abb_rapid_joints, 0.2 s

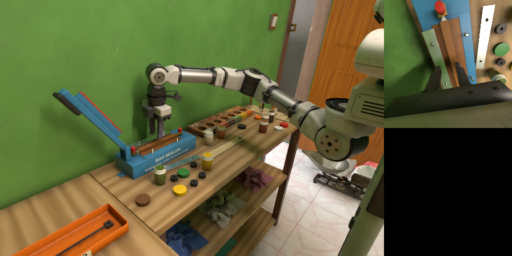R joints 17 104 -87 81 100 -94 -24, 782 242 98, 7 -1 -100, -100 2 -7, 34. Torso joints 512. Base. Camera 149 743 495, 61 -67 -42, -73 -68 4
MoveAbsJ [16.6,103.9,-86.9,80.6,99.5,-94.0,-24.1], vmax, fine, tool0;
g_MoveTo 34.4;
Set_torso [511.6];
Set_base [0.0,0.0,0.0];

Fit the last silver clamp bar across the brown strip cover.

MoveAbsJ [21.1,104.7,-84.8,91.3,102.5,-94.5,-15.0], vmax, fine, tool0;
Set_base [0.0,-0.1,0.0];
